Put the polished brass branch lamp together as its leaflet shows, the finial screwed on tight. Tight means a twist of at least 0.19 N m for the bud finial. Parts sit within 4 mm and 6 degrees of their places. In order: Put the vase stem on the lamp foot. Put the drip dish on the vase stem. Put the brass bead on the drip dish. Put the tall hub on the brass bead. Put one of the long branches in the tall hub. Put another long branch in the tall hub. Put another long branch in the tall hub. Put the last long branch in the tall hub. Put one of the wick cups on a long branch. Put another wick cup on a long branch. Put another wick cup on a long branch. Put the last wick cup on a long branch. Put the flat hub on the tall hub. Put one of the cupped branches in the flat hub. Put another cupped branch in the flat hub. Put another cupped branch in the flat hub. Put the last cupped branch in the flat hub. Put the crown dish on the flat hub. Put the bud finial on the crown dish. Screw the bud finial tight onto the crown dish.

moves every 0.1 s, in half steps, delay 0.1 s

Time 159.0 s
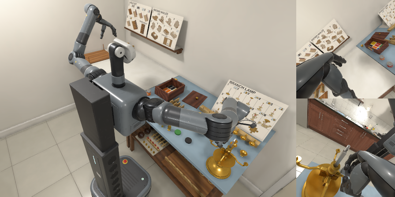C539 R613696391506599488414499450007t517530608i525562609m506544575r487541566e571619355 L426619583500600500419500441096t517513622i529394623m506393625r482393621e381639520

hold
R500500500
R500500500
Rt500499501i500502502m500500501
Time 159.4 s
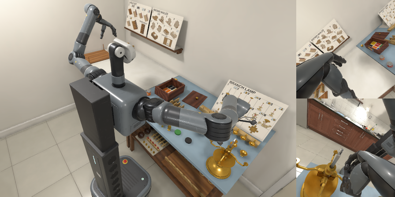C539 R612692393506599488414499450007t517530608i525562609m506544575r487541566e571619355 L426619583500600500419500441096t517513622i529394623m506393625r482393621e381639520

Rt500494506i501509509m500501509
Rt500483514i502525516m500508529
Rt499466514i503534512m500534545
Rt500468508i503528504m500555537
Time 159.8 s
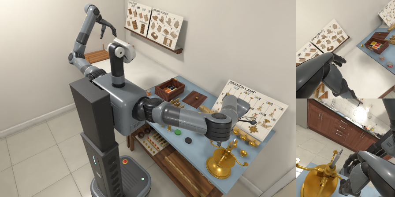C539 R612692393506599488414499450030t517518619i527582624m506547597r487541566e571619355 L426619583500600500419500441096t517513622i529394623m506393625r482393621e381639520

Rt500477500i502518498m500550518
Rt501489497i501508498m500530502
Rt500495498m500513499
hold
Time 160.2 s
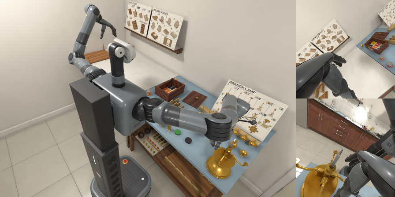C539 R612692393506599488414499450096t517489623i529605624m506602625r487541566e571619355 L426619583500600500419500441096t517513622i529394623m506393625r482393621e381639520

Rt500499500
R499498502t500509502i499494501m500497500
R484488518503504500500t500515502i499488501m500491500
R468476538504510501500t500517501i499485501m500487500
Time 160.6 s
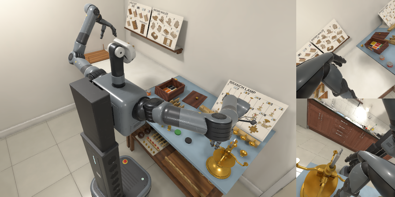C539 R612692394506599488413499450094t517492623i529601624m506605624r487541566e571619355 L426619583500600500419500441096t517513622i529394623m506393625r482393621e381639520

R449480562503516502500t500513500i499487500m500487500
R439492584503520502500t500505500i499495500m500488500
R458510605506522502500t500503500i500496500m500495500
R493526616506522502500m500495500
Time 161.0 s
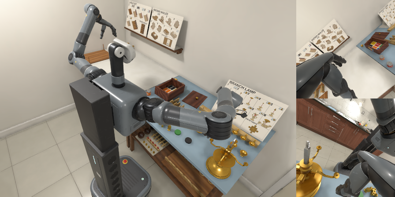C539 R601689409504599491408500461065t517507624i527588625m506588624r487541566e572618357 L426619583500600500419500441096t517513622i529394623m506393625r482393621e381639520

R529538615506522502500e547506596
R557544609508522503500i500499500e544514609
R569546603509522502500e536526610
R565550599507524501500e527538608
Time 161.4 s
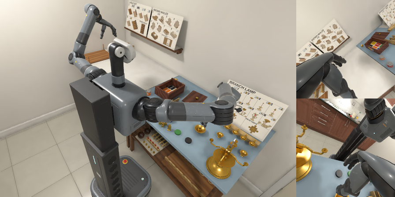C539 R608697433500600494403499477061t517508623i527585625m506585624r487541566e582620376 L426619583500600500419500441096t517513622i529394623m506393625r482393621e381639520

R543552597507522498500e519540599
R522554591507520498500
R504556569507516498500
R497556543504512498500
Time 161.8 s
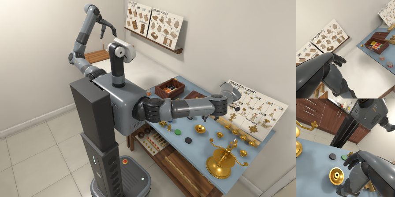C539 R616708453499600498400499492061t517508623i527585625m506585624r487541566e586628398 L426619583500600500419500441096t517513622i529394623m506393625r482393621e381639520

R497536520504508498500
R499514504
R500502500
hold
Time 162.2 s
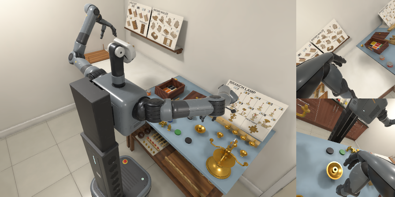C539 R616714457500600500400500497061t517508623i527585625m506585624r487541566e587633402 L426619583500600500419500441096t517513622i529394623m506393625r482393621e381639520

hold
B507500492
B520500478
R506504499 L508500503 B534499461
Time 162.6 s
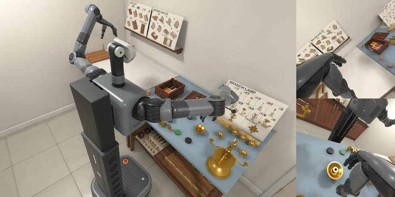C539 R617713456501600500400501499061t517508623i527585625m506585624r487541566e587633402 L429619584501600500418501443096t517513622i529394623m506393625r482393621e382639521

B546498449
R510508500 L517504508 B555497439
B559497435
L504498498 B558497435
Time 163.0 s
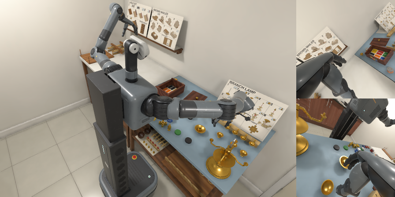C539 R637714443500600500401500515061t517508623i527585625m506585624r487541566e597633395 L474619602500600500410500457096t517513622i529394623m506393625r482393621e412639544

B554497440
B547498448
L495498496 B535499462
R497498500 B521499479
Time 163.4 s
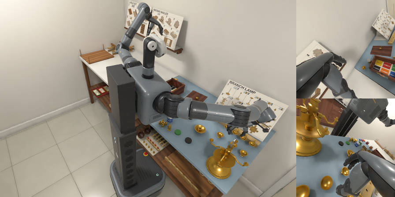C539 R656715427500600500405500532061t517508623i527585625m506585624r487541566e608633386 L523619612499600500404499473096t517513622i529394623m506393625r482393621e454639567

R492494501 L485498496
R489492501 L481498498
L486498499
hold
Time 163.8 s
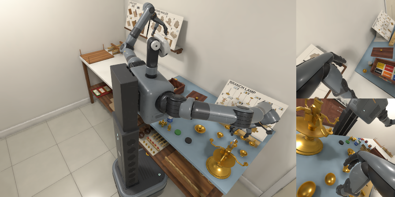C539 R658714425500600500406500534061t517508623i527585625m506585624r487541566e611633384 L527619612500600500403500475096t517513622i529394623m506393625r482393621e463639570

hold
R506504499
hold
hold
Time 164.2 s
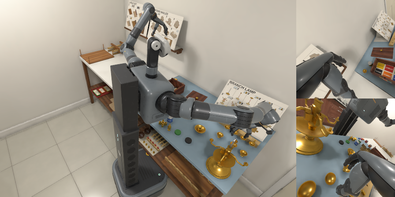C539 R659715425500600500406500534061t517508623i527585625m506585624r487541566e611633384 L529619612500600500403500475096t517513622i529394623m506393625r482393621e463639570

hold
hold
R503524500500502500500
R503546502500504500500
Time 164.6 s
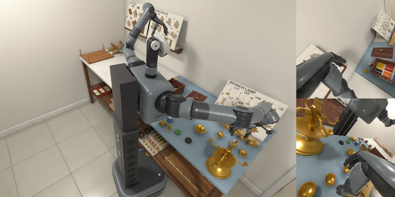C539 R658715425500600500406500534061t517508623i527585625m506585624r487541566e611633384 L528619612500600500403500475096t517513622i529394623m506393625r482393621e463639570

R502554501
R502548501500502500500
R500530500
hold
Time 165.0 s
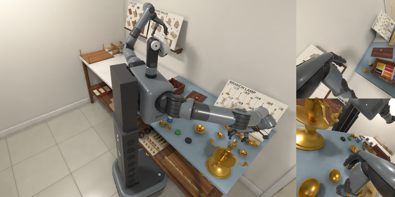C539 R658725425500600500407500536061t517508623i527585625m506585624r487541566e612639387 L528619612500600500403500476096t517513622i529394623m506393625r482393621e463639570

hold
hold
R493516489
R490532480
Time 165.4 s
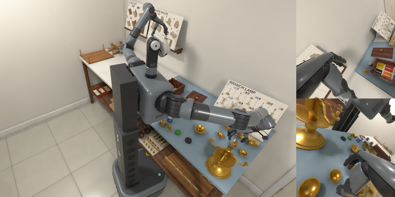C539 R658726425500600500407500536061t517508623i527585625m506585624r487541566e612640387 L528619612500600500403500475096t517513622i529394623m506393625r482393621e463639570

R490538480e498510493
R494532488e500508503
R498528496
R500526500
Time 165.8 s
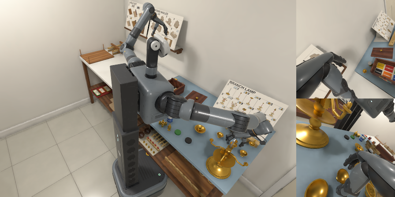C539 R657733422500600500407500536061t517508623i527585625m506585624r487541566e612642386 L528619612500600500403500475096t517513622i529394623m506393625r482393621e463639570

R499516502
hold
hold
Rt500503500i500497500m500497500
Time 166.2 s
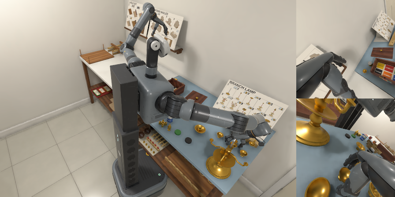C539 R656736422500600500407500536061t517508623i527585625m506585624r487541566e612644387 L528619612500600500403500475096t517513622i529394623m506393625r482393621e463639570

R500500500t500505500i500495500m500495500
Rt500505500i500495500m500495500
Rt500505500i500495500m500495500
Rt500504500i500495500m500495500
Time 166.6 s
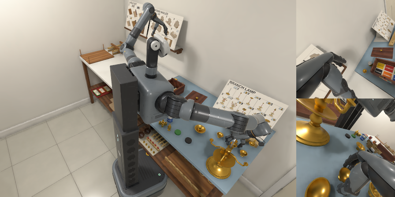C539 R656736422500600500407500536052t517512623i527581625m506581624r487541566e612644387 L528619612500600500403500475096t517513622i529394623m506393625r482393621e463639570

Rt500504500i500495500m500495500
Rt500504500i500495500m500495500
Rt500504500i500495500m500495500
Rt500504500i500495500m500495500
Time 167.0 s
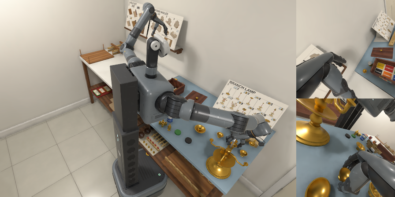C539 R656736422500600500407500536041t517517624i526575625m506574624r487541566e612644387 L528619612500600500403500475096t517513622i529394623m506393625r482393621e463639570

Rt500504500i500495500m500495500
Rt500504500i500495500m500495500
Rt500499500i500495500m500495500
Rt500506499i500497499m500498499
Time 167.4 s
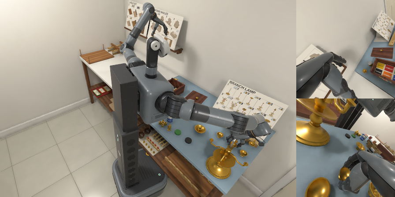C539 R656736422500600500407500536032t517520624i526569625m506568625r487541566e612644387 L528619612500600500403500475096t517513622i529394623m506393625r482393621e463639570

Rt501519496i499493498m500493497r500500498
Rt503531491i499488496m500489495r500500497
Rt503528490i499487496m500487494r500500497
Rt501519493i499487496m500485494r500500497
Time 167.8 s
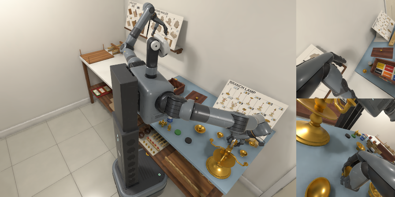C539 R656737422500600500407500536011t518535621i525562623m506564623r487541564e612644387 L528619612500600500403500475096t517513622i529394623m506393625r482393621e463639570

Rr500500497
Rm500484494r500500497
Rt501513496i499493499m500488496r500500497
Rt500511497i500495499m500490496
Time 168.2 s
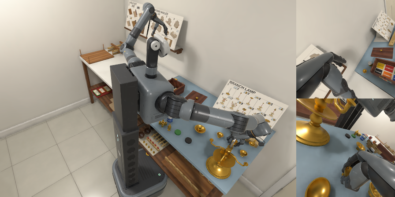C539 R656737422500600500407500536010t518534621i525559622m506562623r487541561e612644387 L528619612500600500403500475096t517513622i529394623m506393625r482393621e463639570

R500496500r500501497
R500482500i500494498
R500466500
R500458500t501513496r500501499
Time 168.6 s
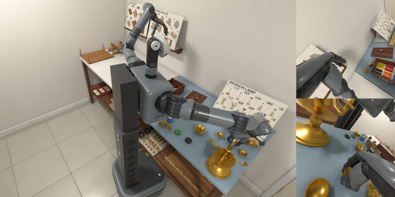C539 R657734422500600500407500536011t517533622i525559623m506562624r487542557e612644387 L528619612500600500403500475096t517513622i529394623m506393625r482393621e463639570

R498450499t501514495m500489495
R492422497499508502500t501517494i500493498m500488495e489448471
R482390494499514502500t502520493i499491497m500486494
R473374479499518502500t502521492i499490496m500486493
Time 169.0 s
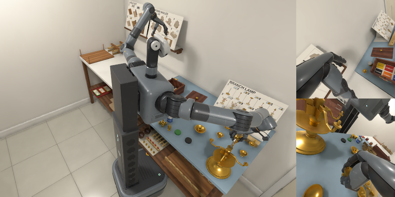C539 R656720421500600499408500540010t517534621i525559623m506562624r486542556e610636382 L528619612500600500403500475096t517513622i529394623m506393625r482393621e463639570

R467374464498520503500
R463384453499522504500m500486493e449444429
R463402450499520504500
R467442458499514504500
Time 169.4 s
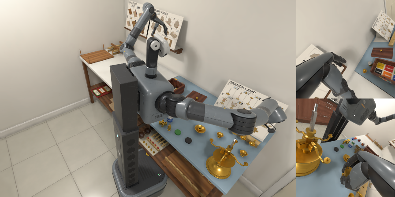C539 R648694414499600499415500553009t517534621i525558623m506562623r486542556e601622367 L528619612500600500403500475096t517513622i529394623m506393625r482393621e463639570

R472480468498510503500
R485500480
hold
hold
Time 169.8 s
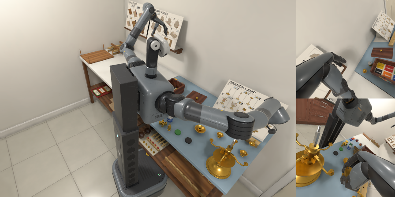C539 R643689408498600497419499558009t517534621i525558623m506562624r486542556e593619358 L528619612500600500403500476096t517513622i529394623m506393625r482393621e463639570

hold
R485504478514498498500
R472508458525498497500
R473512453525500497500
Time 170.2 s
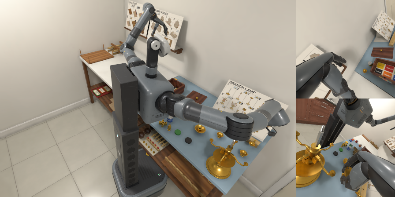C539 R642690407498600501418497557009t517534621i525558623m506562624r486542556e591619357 L528619613500600500403500475096t517513622i529394623m506393625r482393621e463639570

R479516466517498498500
R488514483508498499500t501520492i500492497m500485492
R498510496
R502506501
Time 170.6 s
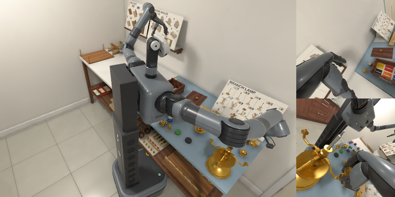C539 R638693399500599515417491556009t517534621i525559623m506562623r486542556e585619350 L528619612500600500403500476096t517513622i529394623m506393625r482393621e463639570

R500506500
hold
hold
hold
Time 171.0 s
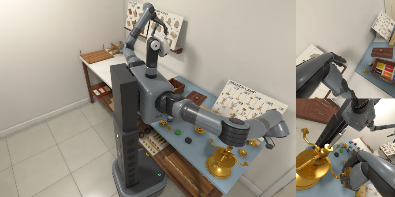C539 R638694400500599515418491556009t517534621i525559623m506562623r486542556e585620350 L528619612500600500403500475096t517513622i529394623m506393625r482393621e463639570

hold
R500502500
R500508500
R498510499
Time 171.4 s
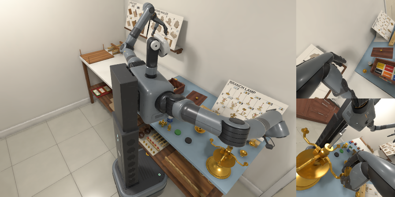C539 R638695400500599515417491556009t517534621i525559623m506562623r486542556e585620351 L528619612500600500403500475096t517513622i529394623m506393625r482393621e463639570

R498508499
R500504500
R500502500
hold
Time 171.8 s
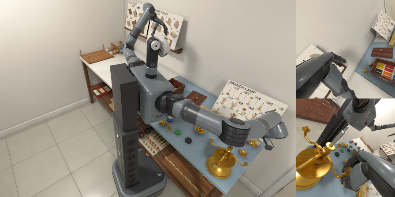C539 R638696400499599515418491556009t517534621i525559622m506562623r486542556e585620351 L528619612500600500403500475096t517513622i529394623m506393625r482393621e463639570

hold
Rt500510497i500496499m500492496
Rt501500500i500499500m500499500
Rt500499500i500501500m500501500
Rt500499500i500502500m500501500
Rt500499500i500502500m500502500
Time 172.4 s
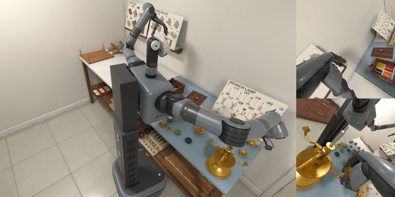C539 R638696399499599515418491556012t517532622i525559623m506562624r486542556e585620351 L528619612500600500403500475096t517513622i529394623m506393625r482393621e463639570

Rt500498500i500503500m500502500
Rt499489501i501510501m500510500r500499504
Rt499483502i502517502m500515501r500498506
Rt500484501i502517501m500515500r500498507
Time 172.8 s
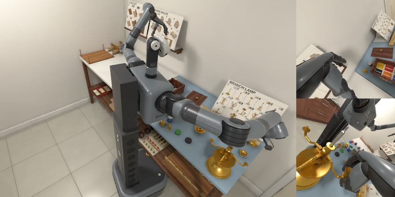C539 R638696399499599515418491556027t517525622i525567624m506570624r487542559e585620351 L528619612500600500403500475096t517513622i529394623m506393625r482393621e463639570

Rt500490501r500499505
Rt500495500m500504500r500500504
Ri500502500
hold
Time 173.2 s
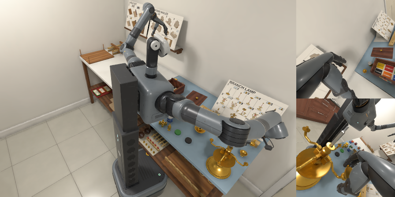C539 R638696399500599515418491556053t517512623i527581624m506582624r487540565e585620351 L528619612500600500403500475096t517513622i529394623m506393625r482393621e463639570

Rr500500501
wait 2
R500482500
R500464500
R498456499
R498458506t500497500i500503500m500502500
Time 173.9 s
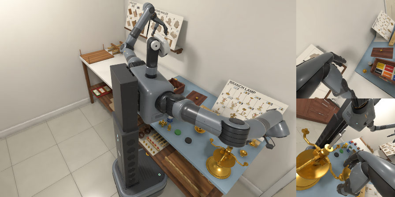C539 R638693399500599514417491556054t517512623i527582624m506583624r487540567e584619350 L528619612500600500403500475096t517513622i529394623m506393625r482393621e463639570

R501458534499498502500
R504466567497494500500m500502500
R507500592493490499500e546498541
R510540604493488499500e561500561
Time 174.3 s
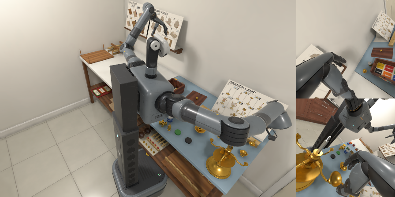C539 R638684406499599513417492554059t517509623i527585624m506584624r487540567e586618352 L528619612500600500403500475096t517513622i529394623m506393625r482393621e463639570

R512570601493486499500e567514570
R512586591491488498500e564526573
R507596585491488498500e557536573
R505596581492488497500e554538580
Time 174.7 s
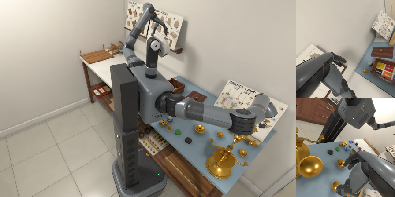C539 R640694425498600508412495547059t516509623i527585624m506585624r487540567e600621366 L528619612500600500403500475096t517513622i529394623m506393625r482393621e463639570

R503594574495488496500
R503588561495490496500
R502578540495492496500
R501564521497494498500
